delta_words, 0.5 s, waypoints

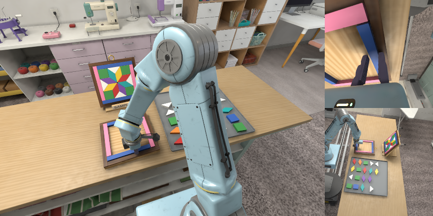R -114 603 341, 1 100 0, 34 -1 -94, 23. Base. Head -17 45. Camera 1507, 0 71 71, 100 0 0

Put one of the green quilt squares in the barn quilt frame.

R right 6 up 19 away 3 tipaway 0 open 30 B500500500
